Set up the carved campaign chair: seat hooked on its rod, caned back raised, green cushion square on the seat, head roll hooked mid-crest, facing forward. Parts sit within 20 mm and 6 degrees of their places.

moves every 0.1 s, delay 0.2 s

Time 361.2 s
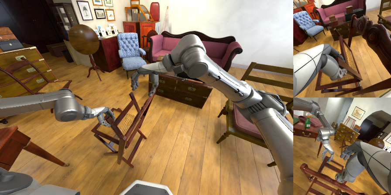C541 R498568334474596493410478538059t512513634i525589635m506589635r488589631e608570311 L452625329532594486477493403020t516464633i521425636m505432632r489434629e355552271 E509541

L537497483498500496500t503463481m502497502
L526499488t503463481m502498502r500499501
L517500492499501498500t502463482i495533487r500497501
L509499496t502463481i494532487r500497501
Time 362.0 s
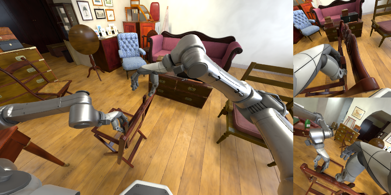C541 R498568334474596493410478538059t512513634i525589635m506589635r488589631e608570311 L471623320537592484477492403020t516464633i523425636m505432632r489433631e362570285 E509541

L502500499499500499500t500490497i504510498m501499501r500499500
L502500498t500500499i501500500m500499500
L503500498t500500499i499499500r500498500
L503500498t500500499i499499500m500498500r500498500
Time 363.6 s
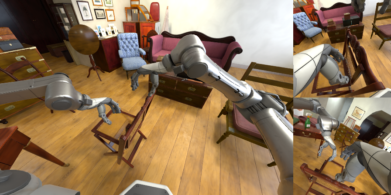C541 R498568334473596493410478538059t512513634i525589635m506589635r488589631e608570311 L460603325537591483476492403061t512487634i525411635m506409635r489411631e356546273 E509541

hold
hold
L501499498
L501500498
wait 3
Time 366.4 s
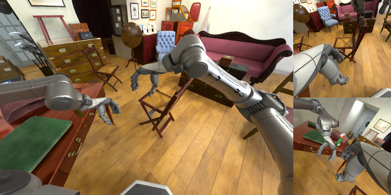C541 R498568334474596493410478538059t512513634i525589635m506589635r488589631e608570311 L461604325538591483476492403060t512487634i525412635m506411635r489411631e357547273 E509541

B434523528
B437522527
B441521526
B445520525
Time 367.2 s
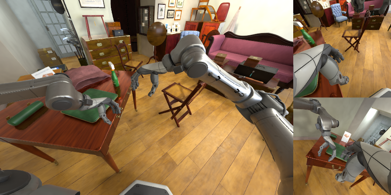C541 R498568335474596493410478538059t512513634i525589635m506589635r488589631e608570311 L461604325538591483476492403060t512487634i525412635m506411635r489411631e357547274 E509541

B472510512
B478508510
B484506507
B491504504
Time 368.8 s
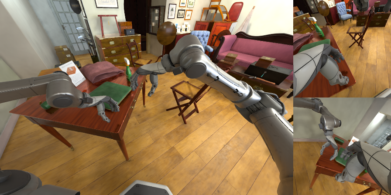C541 R497569335475597496409478534061t512512634i525589635m506590635r488590631e607570311 L457604330533593485477493403063t512488634i525410635m506410635r489409631e357546274 E509541

R495507502510491496500 L471500540507500513500t499508500i500492500m500492500r500492500
R495507502511491496500 L471500540507500513500
R495507502511491496500 L471500540507500514500
R495508502511491496500 L471500540507500514500
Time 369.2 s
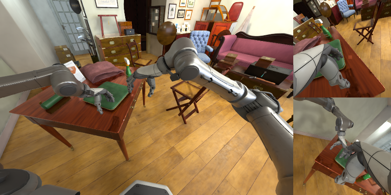C541 R495573337480598507404479519075t511505634i525596635m506596635r488597631e605569312 L444605347516598492477496403088t510501634i525397636m506397635r488397632e358548277 E509541

R495508502511492496500 L471500540507500513500
R495508502510492496500 L471500540507500513500
R495507502510491496500 L471500540506500513500
R495507502511491497500 L471500541507500514500
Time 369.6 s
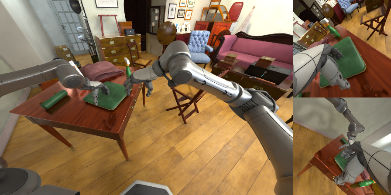C541 R492576338484597521401483503075t511505634i525596635m506597635r488597631e602569313 L430605364497600501477500403091t510502634i525396636m506396635r488395632e360551282 E509541

R495508502511491497500 L471501540507500514500
R495508501510491496500 L471501540507500514500
R495508502510491496500 L471501540507501513500
R495507502511491496500 L471501540507501513500
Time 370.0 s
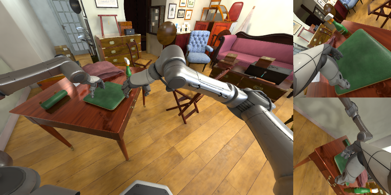C541 R490580340486593533401489488075t511505634i525596635m506597635r488597631e600570314 L416606381478597508477503403091t510502634i525395636m506396635r488395632e363554288 E509541

R496507502510492496500 L471500539507500513500
R497506501508493497500 L476500533506500511500
R498505501506495498500 L482499525505500509500
R499502500503497499500 L491499513
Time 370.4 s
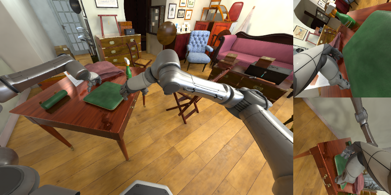C541 R488583342486588545403498475075t511505634i525596635m506597635r488597631e598569315 L403607398461591516475506403091t510502634i525395636m506396635r488395632e367557295 E509541

hold
L501498500
hold
R501499499501500500500 L500501500
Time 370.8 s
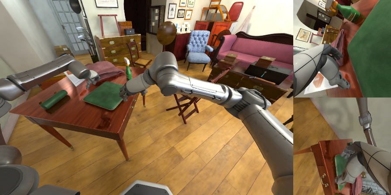C541 R487584342486586549405501470075t511505634i525596635m506597635r488597631e598569315 L397607405454587519475508404091t510502634i525395636m506396635r488395632e369558297 E509541

R502501499503498499500 L494510502
R502504499505496498500 L488520504
R503506500507494498500 L486524505
R504507500508493497500 L487523504
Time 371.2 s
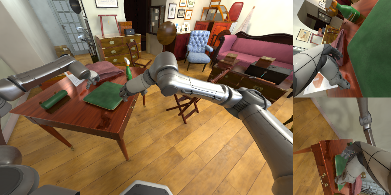C541 R487585343485585550405502469075t511505634i525596635m506597635r488597631e598569315 L396609406454587519475508404091t510502634i525395636m506396635r488395632e369559298 E509541

R505507500509492497500 L495519501501501501500
R504507500510492496500 L505515498501502501500
R504507501510492496500 L519507495501503500500
R504507501509492497500 L528501492500503500500
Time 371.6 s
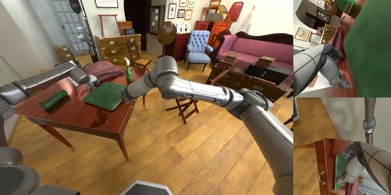C541 R488587343483580558409510460075t511505634i525596635m506597635r488597631e600570314 L391619408454587520475508404091t510502634i525395636m506396635r488395632e369563297 E509541

R505507500509492497500 L534499489500503500500
R505508500509492496500 L535499489500503500500
R504508501509492496500 L534499488500504500500
R504507501509492497500 L533499488500504500500t500501500
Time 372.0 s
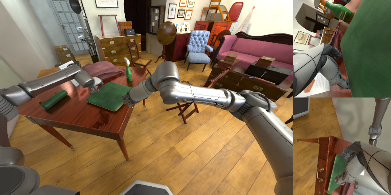C541 R489590344480572566415520452075t511505634i525596635m506597635r488597631e602571313 L401621406455586522470509405091t510502634i525395636m506396635r488395632e370564298 E509541

R505507500509492497500 L533499488500504500500
R505508500510492496500 L533499488500504500500
R504508501510492496500 L531499488500503500500
R504507501509492497500 L529499488500503500500
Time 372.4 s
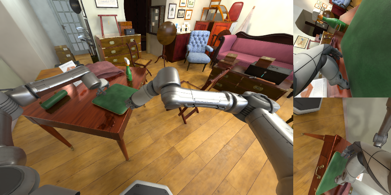C541 R491594345475564573422531446075t511505634i525596635m506597635r488597631e605572312 L415621401456586525465509407091t510503634i525395636m506396635r488395632e372566301 E509541

R505507501509492497500 L528499488500503500500
R505507501509492496500 L527498488500503500500t500499500
R504508501509492496500 L520493491500503500500
R504508501510493497500 L509486496e503501503
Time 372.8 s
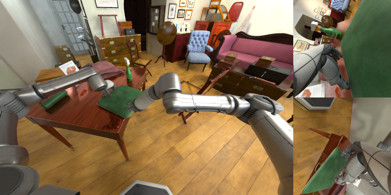C541 R492597346469555578431543442075t511505634i525596635m506597635r488597631e607573310 L428621397457586527461509408092t510503634i525395636m506396635r488395632e374567303 E509541

R505508501510493497500 L495474504e500492501
R505507501509492496500 L484466510e496484498
R505507502509492496500 L476462513500499499500
R505508501509492497500 L472465511500496498500
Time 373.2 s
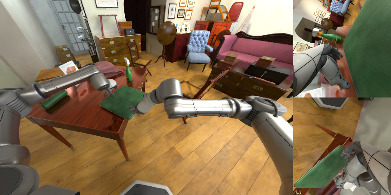C541 R493600347463545581439554442075t511505634i525596635m506597635r488597631e609574309 L432616396458586528459509409091t510502634i525395636m506396635r489395632e375566304 E509541

R505508501510492497500 L469472507500490497500
R505508501509492496500 L467479502500485496500
R504507502509492496500 L467489497500482496500
R504507502509492497500 L470495495500481496500
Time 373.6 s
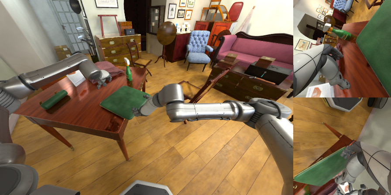C541 R495603348456538582448564443075t511505634i525596635m506597635r488597631e613575307 L422603400458587526463510408091t510502634i525395636m506396635r489395632e372558302 E509541

R505507502510492497500 L471498494500481495500
R506508502510492496500 L472497494500481495500
R505507502509492496500 L471498493500481496500
R505508502509492497500 L472498493500481496500
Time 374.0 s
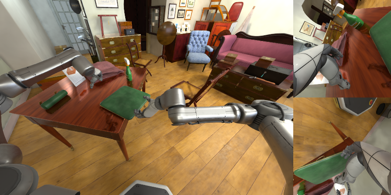C541 R496607350447528580459575447075t511505634i525596635m506597635r488597631e615576305 L407600398460590514491511401091t510502634i525395636m506396635r489395632e369556299 E509541

R505507502509492497500 L471498494500482495500
R505508502509492497500 L471497494501481495500
R504507502509492496500e504505496 L471498493501481496500
R504507502510492496500e504505496 L471498493500481496500
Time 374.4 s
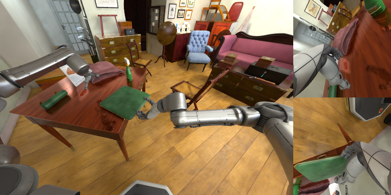C541 R498610351439520577469583454075t511505634i525596635m506597635r488597631e618576303 L395599395464593503519511403091t510502634i525395636m506396635r489395632e368555296 E509541

R505507502510493497500e505502496 L471498494500481497500
R505507502509493497500e505500496 L471497493501481497500
R505508502509492497500 L471498493502481498500
R505507502510492496500 L470498493502481499500
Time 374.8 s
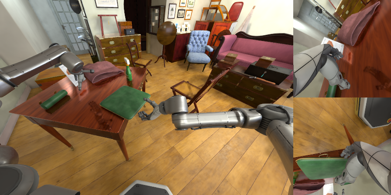C541 R499612352431513572478590463075t511505634i525596635m506597635r488597631e620577301 L383599392471596495546509412091t510502634i525395636m506396635r489395632e367553295 E509541

R505507502510492496500 L471499493502481499500
R505507503509492497500 L471498492502481499500
R505507503509492497500 L470497492502481499500
R505507502509492496500 L470497493502481499500
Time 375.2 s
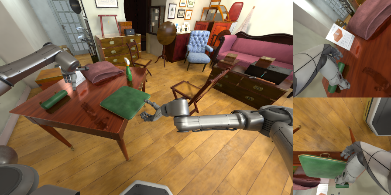C541 R500616353424507565487596474075t511505634i525596635m506597635r488597631e622577300 L370599389476597490569510429091t510502634i525395636m506396635r489395632e366553294 E509541

R504507502509492496500 L471498493502481499500
R504507503509492497500 L471498492502481500500e503506506
R504506503509492497500 L471498492502481500500
R504506502509493497500 L471498493502481499500
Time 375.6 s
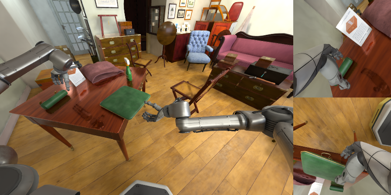C541 R502619354417503556494599486075t511505634i525596635m506597635r488597631e623576299 L358599386482597487587509451091t510502634i525395636m506396635r489395632e367553295 E509541

R503504501507495498500 L475498494502484499500
R503504501505496498500 L482498495501488500500
L491498496501494501500
hold
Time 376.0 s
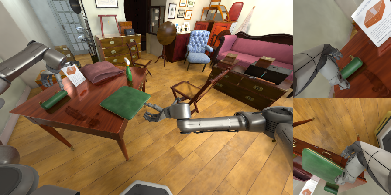C541 R503622355412500547499600498075t511505634i525596635m506597635r488597631e624576298 L346599383488598485597509476091t510502634i525395636m506396635r489395632e368554296 E509541

R501499499 L500499498500500500500
hold
hold
hold
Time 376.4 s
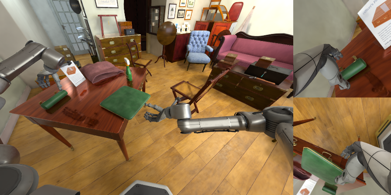C541 R503623355411500546500600500075t511505634i525596635m506597635r488597631e624576298 L344598383488598485598509481091t510502634i525395636m506396635r489395632e368554297 E509541

hold
L500497499
hold
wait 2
R493499510500499500500t501504500i500496500m500497500r500496500 L497507500t501497500i500503500m500503500r500503500
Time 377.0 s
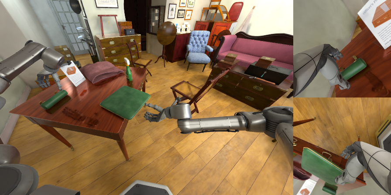C541 R503623355411500546500600500075t511505634i525596635m506597635r488597631e625576298 L343598383488598485598509481091t510502634i525395636m506396635r489395632e368554297 E509541

R486500521500498500500t501505500i500494500m500495500r500495500 L494516500t501495500i500504500m500505500r500504500
R481501523500498500500t501505500m500495500r500495500 L491522500500499500500t501495500i500504500m500505500r500505500
R481500518500498500500t501505500i500495500m500495500r500495500 L492520499t501495500i500504500m500505500r500505500
R481499513t501504500i500495500m500495500r500495500 L495517498t501495500i500504500m500505500r500505500
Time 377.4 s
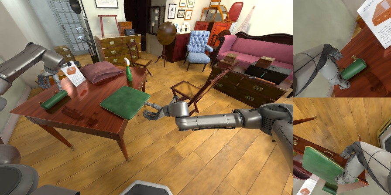C541 R500623359410500544500600500069t512508634i525593635m506594635r488594631e621574302 L342602383488598485598509481085t510499634i525398636m506398635r489398631e368555297 E509541

R480499510t501504500i500495500m500495500r500495500 L497515498t501495500i500504500m500505500r500505500
R479499509t501504500i500495500m500495500r500495500e479505512 L497513497t501495500i500504500m500505500r500505500
R482499509t501504500i500495500m500495500r500495500 L498513497t501495500i500505500m500505500r500505500
R489499505t501504500i500495500m500495500r500495500 L499512497t501495500i500505500m500505500r500505500
